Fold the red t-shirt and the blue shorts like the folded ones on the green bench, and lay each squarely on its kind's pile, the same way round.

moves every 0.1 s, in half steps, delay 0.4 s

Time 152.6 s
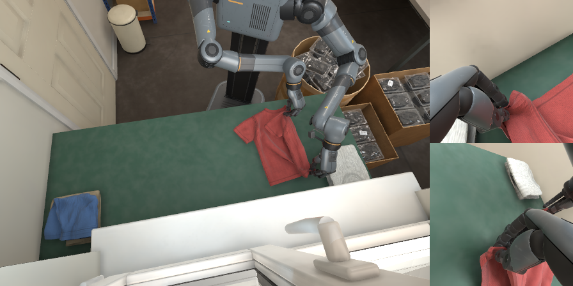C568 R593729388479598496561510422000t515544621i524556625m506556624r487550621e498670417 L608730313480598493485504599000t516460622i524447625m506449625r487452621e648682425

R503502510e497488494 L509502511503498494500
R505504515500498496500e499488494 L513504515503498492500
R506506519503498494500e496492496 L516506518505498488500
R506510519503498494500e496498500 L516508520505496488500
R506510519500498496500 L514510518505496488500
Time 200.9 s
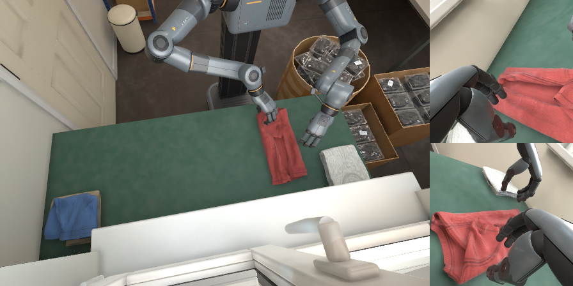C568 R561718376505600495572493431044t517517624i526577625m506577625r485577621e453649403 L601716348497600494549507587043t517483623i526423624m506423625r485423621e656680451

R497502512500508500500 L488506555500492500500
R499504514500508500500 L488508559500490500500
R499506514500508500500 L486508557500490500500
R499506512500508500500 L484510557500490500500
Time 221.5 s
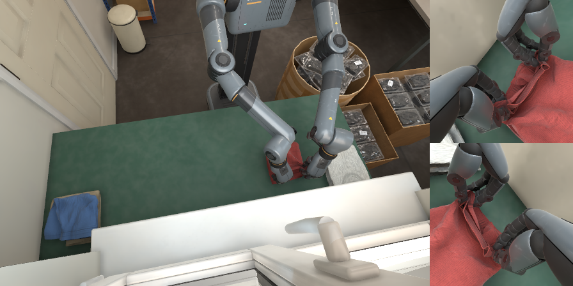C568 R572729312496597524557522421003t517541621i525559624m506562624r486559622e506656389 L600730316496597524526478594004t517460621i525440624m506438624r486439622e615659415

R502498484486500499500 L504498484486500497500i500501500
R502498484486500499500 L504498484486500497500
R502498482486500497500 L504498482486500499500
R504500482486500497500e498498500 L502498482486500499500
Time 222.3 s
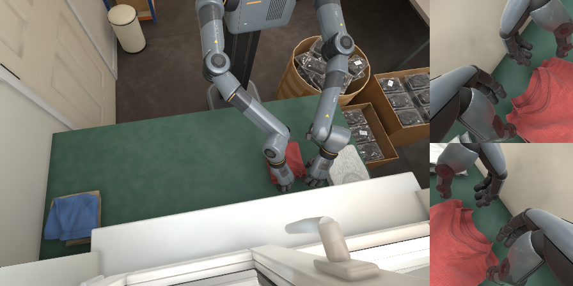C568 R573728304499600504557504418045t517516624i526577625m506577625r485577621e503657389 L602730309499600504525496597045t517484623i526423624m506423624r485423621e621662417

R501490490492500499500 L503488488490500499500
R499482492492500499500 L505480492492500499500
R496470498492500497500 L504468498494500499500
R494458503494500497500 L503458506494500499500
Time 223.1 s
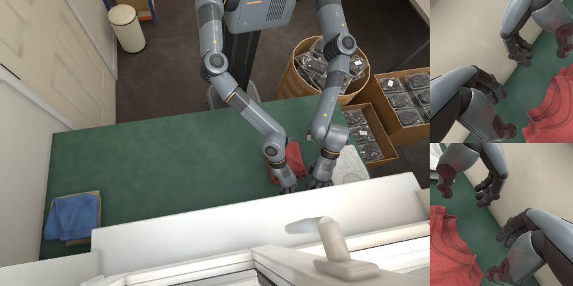C568 R573723299502599489558490419045t517516624i526577625m506577625r485577621e498655389 L603724304502599489526510596045t517484623i526423624m506423624r485423621e628663419

R497488508 L501488510
R500496502
L500500500
hold
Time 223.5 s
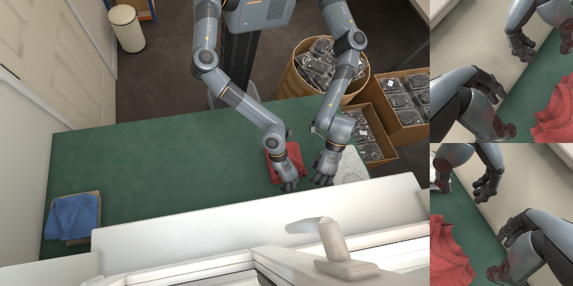C568 R572713302502599488558489419045t517516624i526577625m506577625r485577621e491651388 L603714308502599488526511596045t517484623i526423624m506423624r485423621e636661422

R498500502t500498500i500502500m500502500r500502500 L498498502t500501500i500498500m500498500r500498500
R496500516e486494501 L497498514
R495500532e472494503 L493500529
R493500546e461496506 L489500545t500501500
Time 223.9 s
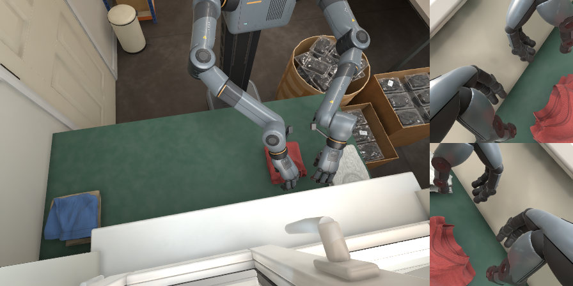C568 R572712303502599488558489419045t517516624i526577625m506577625r485577621e490651388 L603713308502599488526511596045t517484623i526423624m506423624r485423621e637661422

R490500557 L488500557
R490500561500502500500 L488498561500502498500e547506535
R490502559 L486498559e541504534
R492504560 L486502559500500500500e535508534
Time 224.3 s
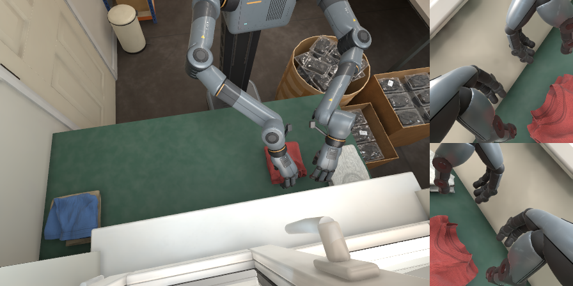C568 R571712307502599488558489419048t517514624i526579625m506579625r485579621e485650389 L602713313502599488526511596047t517485623i526421624m506421624r485421621e642662426

R492506560 L488506559e531510533
R492512561 L486514561
R490518563 L486520559
R490524557 L486526555
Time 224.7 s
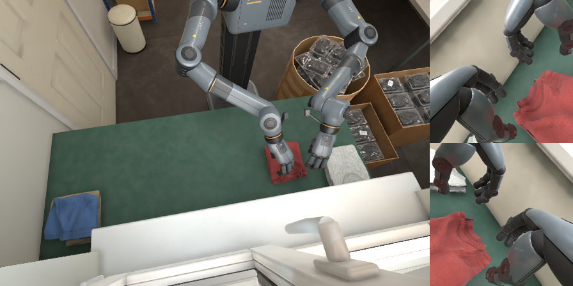C568 R569712320502599488557489418048t517514624i526579625m506579625r485579621e475651391 L599713326503599488526511596048t517485624i526421624m506421624r485421621e651664434

R493530548 L489530547
R496540538 L492540537
R497546530e495520508 L495546528
R498542520 L496542518
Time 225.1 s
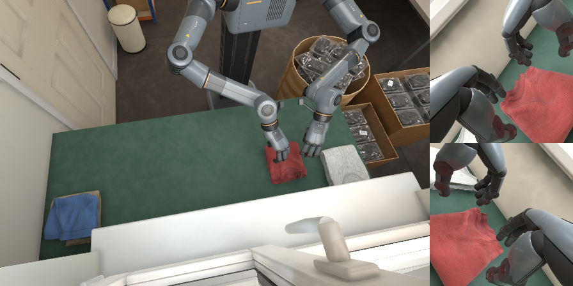C568 R567715334502599488557488419048t517514624i526579625m506579625r485579621e468654395 L596716339503599487526511596048t517485624i526421624m506421624r485421621e656668442

R499532510 L497532510
R500518504 L498516504
hold
L500500500
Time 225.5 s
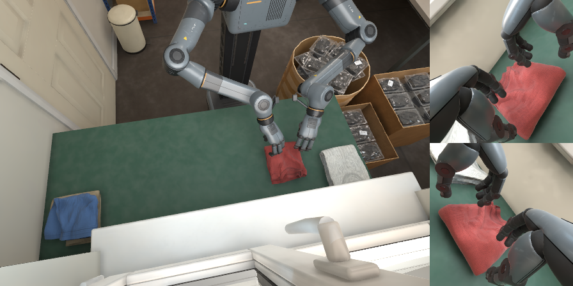C568 R566724342502599488557489418048t517514624i526579625m506579625r485579621e467658397 L595725347502599488526511596048t517485624i526421624m506421624r485421621e657673446

hold
R498502500 L500502500
R500514500 L500514500
R500526498 L500530498
R500532498 L502536498
R502534500 L500534498
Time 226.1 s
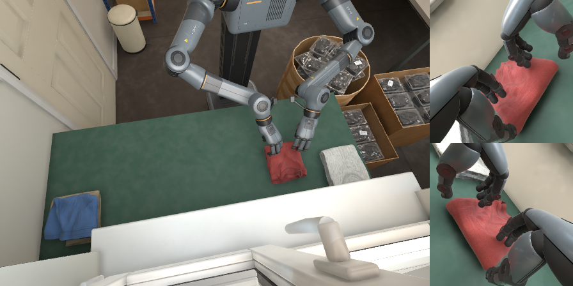C568 R566727342502599488557489418048t517514624i526579625m506579625r485579621e467660397 L594728347502599488526511596048t517485624i526421624m506421624r485421621e657674446

R502530500 L500530498
R500524500 L500528500
R500520500 L500522500
R500516498 L500516498
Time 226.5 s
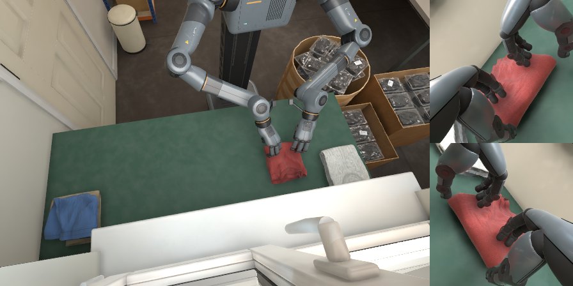C568 R566733342502599488557489418048t517514624i526579625m506579625r485579621e468664398 L595734347502599488526511596048t517485624i526421624m506421624r485421621e655678447

R498510500 L502514498
hold
hold
R500512498 L502512500
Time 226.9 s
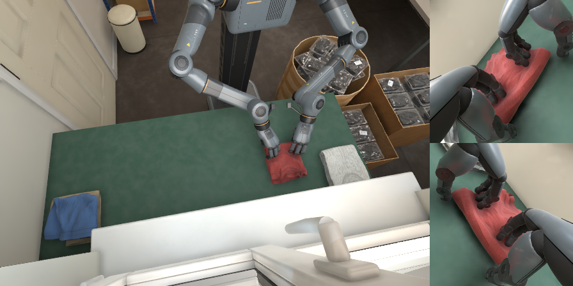C568 R566737342502599487557488419048t517514624i526579625m506579625r485579621e469666398 L594739347502599488526511596048t517486623i526421624m506421624r485421621e653680447

Ri500499500 Lm500500501
hold
Li500500501
hold
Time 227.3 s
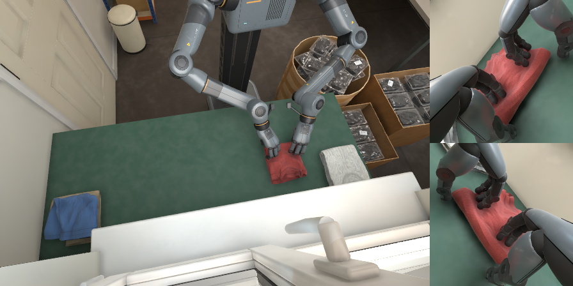C568 R566737342503599487557488419048t517514624i526579625m506579625r485579621e469667398 L594739347502599488526511596048t517485623i526421624m506421624r485421621e653680447

L502510498
hold
Lt500500501
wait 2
R500512498t500506500i499494500m500494500r500495500 L500512498t500494500i499507500m500506500r501506500
R502510496t500511500i499489500m500489500r501489500 L500510496t500489499i499512499m500512499r501511500
R503510494t500512500i499488500m500488500r501488500 L501510494t500487499i499507499m500512499r501512500
R503512494t500503500i500498500m500499500r500495500 L501510492i499508499m500506499r500505500
R500512496t501515496i499490498m500496498r500496500 L501508494t500497500i500502500m500504500r500503500
R500510496t502528490i499483495m500492497r500496500 L501508494t500501500m500499500r500502500
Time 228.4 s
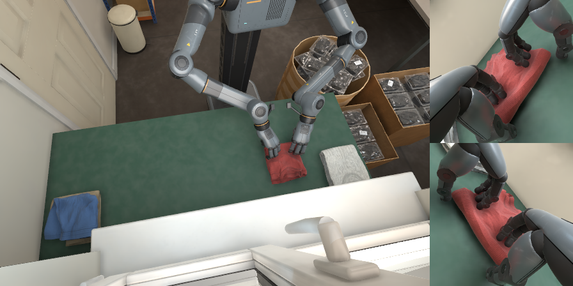C568 R566737341503599487557487419040t517519624i526576625m506574625r485574621e470667398 L594739347502599488526511596041t516483624i526425625m506426625r485426621e653680447

R501510494t504534486i498478494m500489497 L501510492t501489497i499508498m500504499r500504500
R503508494t503524490m500491498r500497500 L501510492t503474492i499515496m500508498r500504500
Rt502513495r500497500 L501510494t504469488i499517494m500509497
R500508498t501509497i499490498m500494499r500497500 Lt502480492i499514496m500507498r500503500
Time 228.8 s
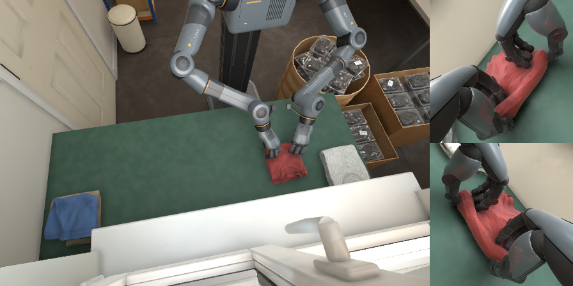C568 R567737340503599487557488419014t518536621i525566623m506567623r486566621e471667398 L594739345502599487526512596027t517475624i526430625m506432624r486433621e652680446

Rt501504499i499492498m500495499r500496500 Lt501491497i499510498m500505499r500503500
Rt500500501i500495500m500496500 Lt500498500i500506499m500503500
Rt500498502i500497500m500497500r500497500 Lt500501501i500505499m500503500r500503500
Rt500497502i500498500m500498500 L504512500t500502501i500504499r500503500
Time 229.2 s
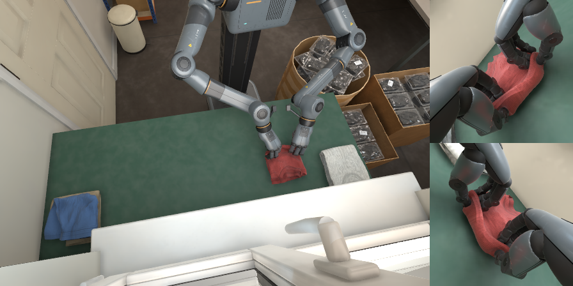C568 R568737339503599487557488419003t518543619i525562623m506563623r486562621e472667397 L593739343502599487526512596004t518458619i525437623m506438623r486438621e651680445

Rt500497501i500499500r500498500 Lt500504501i500502500m500502500
Rt500498501r500498500 Lt500504501i500501500
Rt499498501i500500501 Lt499504502m500500501
Rt499498501i500501501 Lt499504502i500500501
Rr500499500
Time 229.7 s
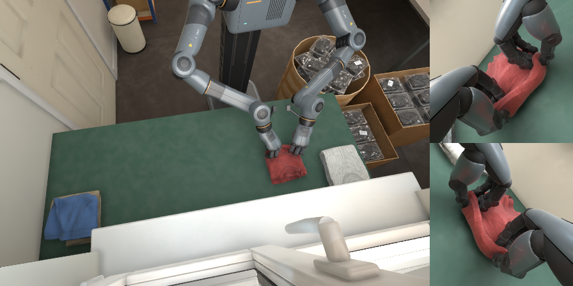C568 R568737339503599487557488419007t518537622i525560624m506561624r486558621e472667397 L593739343502599487526512596007t518462621i525438624m506439623r486442621e651680445

Lr500501500
Lm500501500r500502500
Rt500499500
hold
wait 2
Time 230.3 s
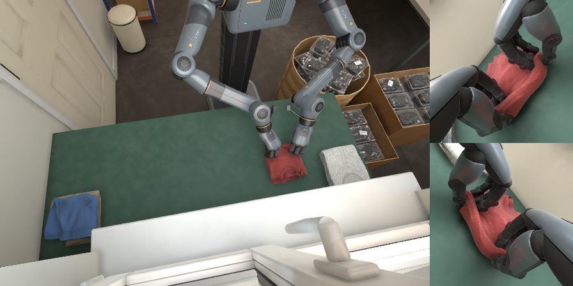C568 R568737339503599487557488419011t517533623i525560624m506561624r487556621e472667397 L593739343502599487526512596013t517468623i525438624m506439624r487444621e651680445

hold
Rt501509498i500496499m500497500 L504512502t501491497i500505498m500503499
R498508500t502521492i499489496m500493498 Lt502479492i499512496m500507498
Rt504532485i499483493m500490496 Lt504469485i498519493m500510496
Rt504530485i498482493m500490496r500499500 Lt504472486i498519493m500510496
hold
Ri498481492m500490496r500499500 Lt505473486i498519492m500510496r500501500
Rt505529485i498480492m500489496r500498500 Lt505472486i498520492m500511496r500502500
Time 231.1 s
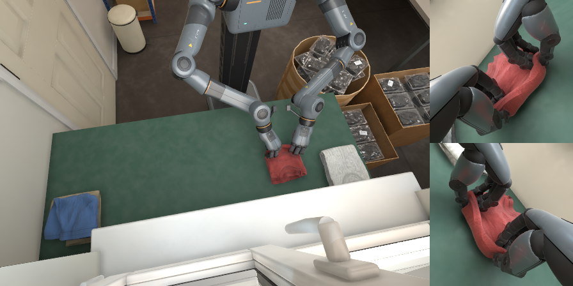C568 R568737339503599487557488419002t517540621i525559624m506559624r487556621e472667397 L593739343502599487526512596004t517460621i525439624m506441624r487444621e651680445

hold
Rm500488495r500498500
Rt505530484i498480491 Lt505471485i498521492m500512495r500501500
Rm500488495
Ri498479491r500499500 Lr500501500
Li498521491m500512495r500502500
hold
R496504502500500502500m500488495 L506506503
R496496502 L506494505502500498500
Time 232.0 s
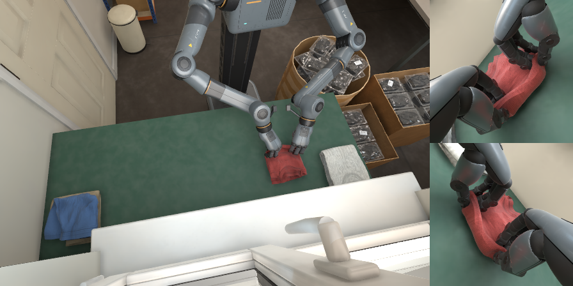C568 R568737339503599487557488419002t517540622i525559624m506558625r487553621e472667397 L593739343502599486526513596003t517460622i525440625m506441624r487446621e651680445

R496484500498500502500 L504480504498500498500m500512495
R498470498494498501500t505531484 L504464502496500498500t505470484i498521491
R500460496490498499500m500487494r500499500 L502456500492498497500
R501456494488500499500 L502454496488498497500m500512495
R499456492488500499500 L503456492488500499500
R501456488486500497500 L503456486488500499500
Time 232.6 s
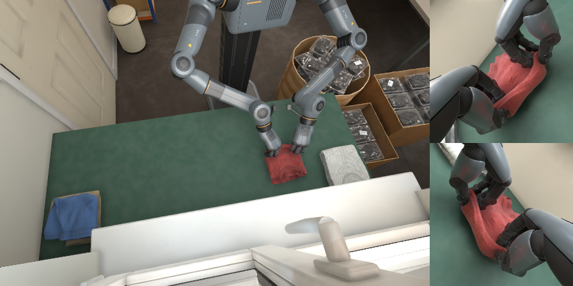C568 R567735339502599486557487419002t517540622i525558624m506558625r487552621e470665397 L594736344503599486527513596003t517460622i525440624m506442624r487447621e653679446

R503458486486500497500e494486497 L504458484486500497500i498521491
R502460484486500499500i498479491 L506460484486500497500m500513494
R502460482486500499500 L506460484486500499500
R506462480484500496500 L504460482484500498500
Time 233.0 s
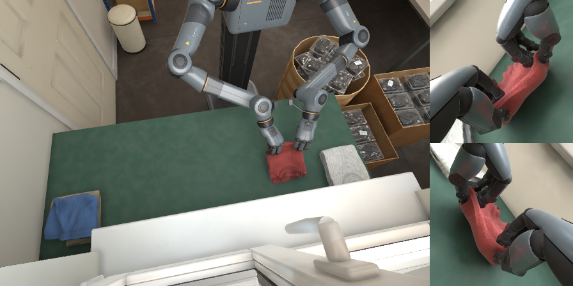C568 R568725337504597477557479421002t517540622i525558624m506558625r487552621e468663398 L594726342504597478526520594003t516460622i525440624m506442625r487447622e655677447

R506464479484500496500 L504464478484500496500e500494496
R506466477484500498500 L506466477484500496500
R507464475484500498500 L507464475484500496500
R508464477484500496500 L506464477484500496500
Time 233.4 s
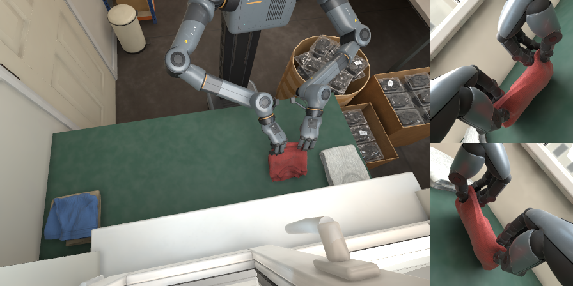C568 R568716333505594466557469424001t517540622i525558625m506559625r487552621e467661397 L595717338506594467526530592003t516460622i525440625m506442625r487447622e655677447

R508464477484500496500 L508462477484500498500
R508464479484500496500 L508464479484500498500
R508464479484500496500 L508464481482500496500m500513494
R508464479484500498500e509496495 L510464481482500496500
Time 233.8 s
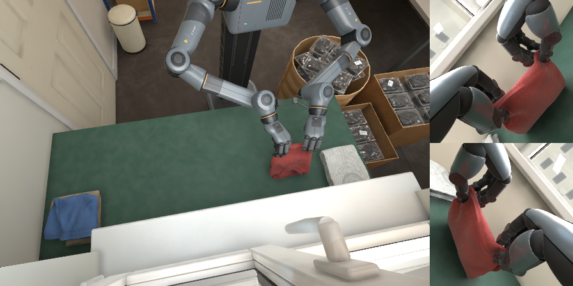C568 R570707327507589455556459428001t517541622i525558625m506559625r487552621e468661397 L597709332509590456527540587003t516460622i525440625m506442625r487447622e655676446

R510464479482500498500e509496495 L510466481484500498500
R512464481482500496500e511500495 L510466481484500498500i498522491
R512470485486500497500 L510470483486500497500
R507478489490500499500 L509478489490500497500
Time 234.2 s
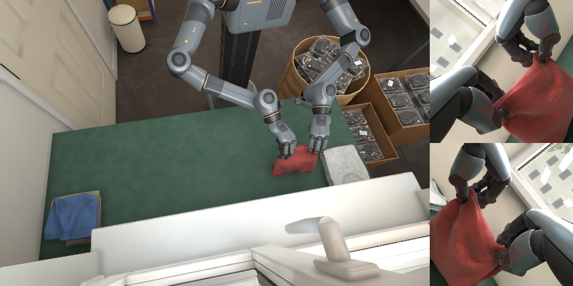C568 R572699322509583445555450433001t517541622i525558625m506559625r487552621e470661396 L599700327511583445528550582003t516460621i525440625m506441625r487447622e654677446

R503486492494500499500 L505486494494500499500t505470484i498522490r500502499
L502494498
Rr500499500 L500498500498500500500
Lm500514494r500501500
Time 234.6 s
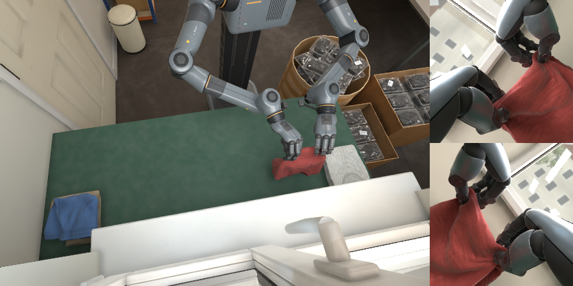C568 R574692318510576436554442439001t517541622i525558625m506559625r487552621e472661395 L601693323512577437529558576002t516460621i525440625m506441625r487447622e653678445

hold
hold
Lt505469484
hold
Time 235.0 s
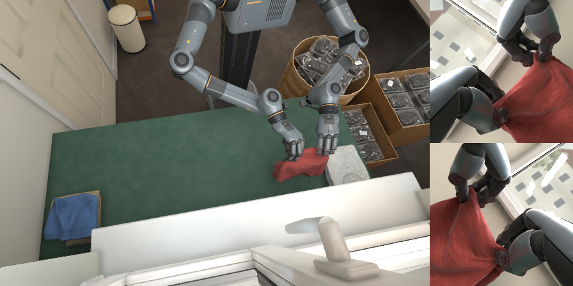C568 R574691317510575435554440440001t517541622i525558625m506559625r487551621e472661395 L601692322512575435530559575002t516460621i525440625m506441625r487448621e653678445

hold
Li498523490
hold
hold
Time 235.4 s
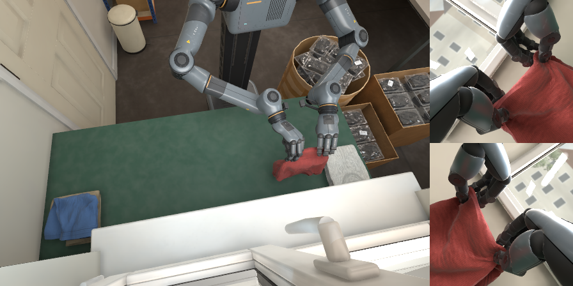C568 R574691317511575435554441440001t517541622i525558625m506559625r487551621e472661395 L601692322512575435530560575002t516460622i525440625m506441626r487448621e653678445

hold
hold
hold
hold
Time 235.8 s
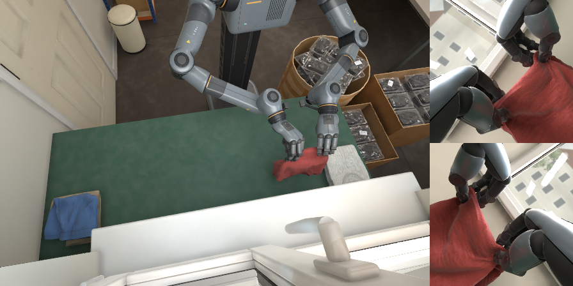C568 R574691317511575435554441440001t517541622i525558625m506559625r487551621e472661395 L601692322512575435530560575002t516460622i525440625m506441626r487448621e653678445

hold
hold
hold
hold
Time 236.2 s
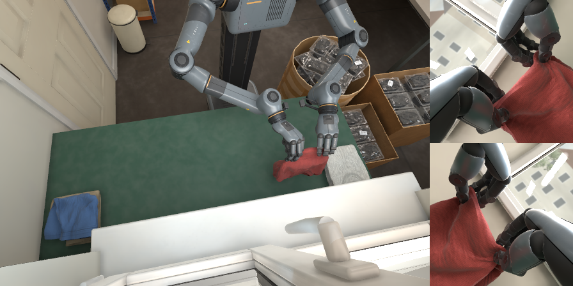C568 R574691317511575435554441440001t517541622i525558625m506559625r487551621e472661395 L601692322512575435530560575002t516460622i525440625m506441626r487448621e653678445

hold
hold
hold
hold
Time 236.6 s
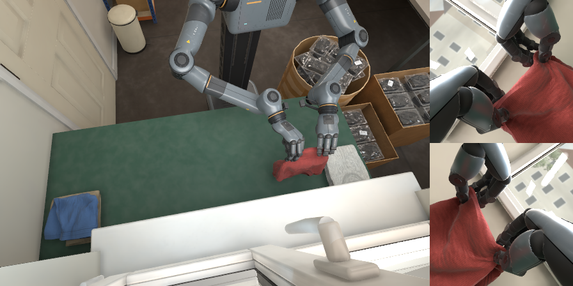C568 R574691317511575435554441440001t517541622i525558625m506559625r487551621e472661395 L601692322512575435530560575002t516460622i525440625m506441626r487448621e653678445

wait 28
B501500502
B506500511
B514500528
R506502499 L504502496 B522501546
L509506495 B527501556
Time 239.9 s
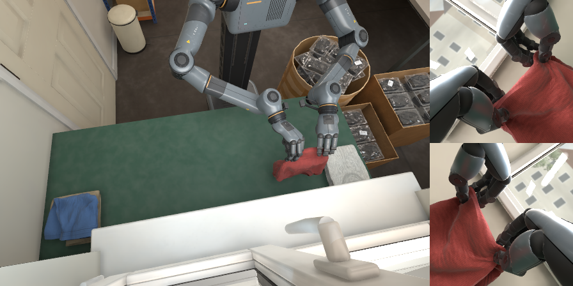C568 R574691317511575435554440440001t517541622i525558625m506559625r487551621e472661395 L601692322512575435529560575002t516460622i525440625m506441626r487448621e653678445

L510504499 B527501554
R502500500 B521501543
B512501526
R491494505 L489492505
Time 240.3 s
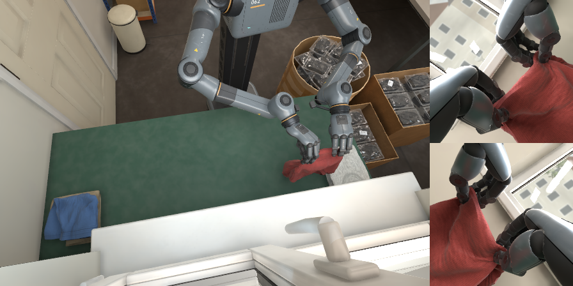C568 R598691314519575437560440447001t517541622i525558625m506559625r487551621e487661379 L624692322520575437520559578002t516460622i525440625m506441626r487448621e661678450

R490494503 L490494503
hold
hold
hold
